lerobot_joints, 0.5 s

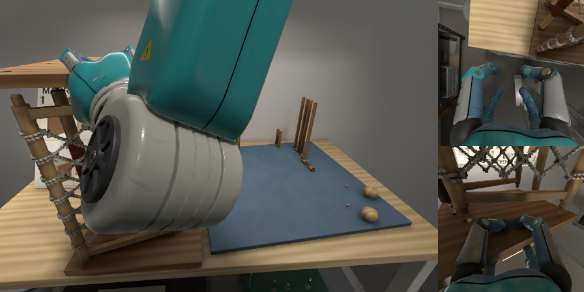R joints 111 6 -126 111 7 -104 102, 477 28 348, 96 26 10, -26 69 68, 17, tips 0 -14 122, 15 0 122, 0 17 122, -16 0 123. L joints 86 69 -101 128 -120 59 38, 424 253 219, 36 -3 -93, 61 -75 25, 46, tips 0 30 123, 30 0 123, 0 -30 123, -30 0 123. Torso joints 570. Base. Head -17 27. Camera 164 -27 393, 85 -26 -45, -29 -96 0
{"right_j1.pos": 110.7, "right_j2.pos": 5.7, "right_j3.pos": -125.8, "right_j4.pos": 111.3, "right_j5.pos": 7.5, "right_j6.pos": -104.4, "right_j7.pos": 102.4, "right_grip.pos": 14, "right_thumb_x.pos": 0.0, "right_thumb_y.pos": -13.8, "right_thumb_z.pos": 121.6, "right_index_x.pos": 15.0, "right_index_y.pos": 0.0, "right_index_z.pos": 122.1, "right_middle_x.pos": 0.0, "right_middle_y.pos": 17.1, "right_middle_z.pos": 122.2, "right_ring_x.pos": -16.0, "right_ring_y.pos": 0.0, "right_ring_z.pos": 122.6, "left_j1.pos": 85.8, "left_j2.pos": 68.8, "left_j3.pos": -101.2, "left_j4.pos": 127.6, "left_j5.pos": -120.5, "left_j6.pos": 58.8, "left_j7.pos": 38.2, "left_grip.pos": 37, "left_thumb_x.pos": 0.0, "left_thumb_y.pos": 30.1, "left_thumb_z.pos": 123.1, "left_index_x.pos": 29.8, "left_index_y.pos": 0.0, "left_index_z.pos": 123.2, "left_middle_x.pos": 0.0, "left_middle_y.pos": -29.6, "left_middle_z.pos": 123.3, "left_ring_x.pos": -29.7, "left_ring_y.pos": 0.0, "left_ring_z.pos": 123.4, "t1.pos": 569.6, "forward.pos": 0.0, "left.pos": 0.0, "turn_left.pos": 0.0, "pan.pos": -17.0, "tilt.pos": 27.0}

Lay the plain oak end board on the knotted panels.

{"right_j1.pos": 108.7, "right_j2.pos": 4.4, "right_j3.pos": -127.0, "right_j4.pos": 109.5, "right_j5.pos": 6.3, "right_j6.pos": -105.4, "right_j7.pos": 102.6, "right_grip.pos": 2, "right_thumb_x.pos": 0.0, "right_thumb_y.pos": 13.7, "right_thumb_z.pos": 101.2, "right_index_x.pos": -25.0, "right_index_y.pos": 1.0, "right_index_z.pos": 85.1, "right_middle_x.pos": -1.0, "right_middle_y.pos": -22.9, "right_middle_z.pos": 83.2, "right_ring_x.pos": 25.0, "right_ring_y.pos": 1.0, "right_ring_z.pos": 83.6, "left_j1.pos": 85.8, "left_j2.pos": 68.8, "left_j3.pos": -101.2, "left_j4.pos": 127.7, "left_j5.pos": -120.5, "left_j6.pos": 58.8, "left_j7.pos": 38.3, "left_grip.pos": 36, "left_thumb_x.pos": 0.0, "left_thumb_y.pos": 30.0, "left_thumb_z.pos": 123.0, "left_index_x.pos": 30.3, "left_index_y.pos": 0.0, "left_index_z.pos": 123.2, "left_middle_x.pos": 0.0, "left_middle_y.pos": -29.5, "left_middle_z.pos": 123.5, "left_ring_x.pos": -29.7, "left_ring_y.pos": 0.0, "left_ring_z.pos": 123.5, "t1.pos": 569.7, "forward.pos": 0.0, "left.pos": 0.0, "turn_left.pos": 0.0, "pan.pos": -17.0, "tilt.pos": 27.0}
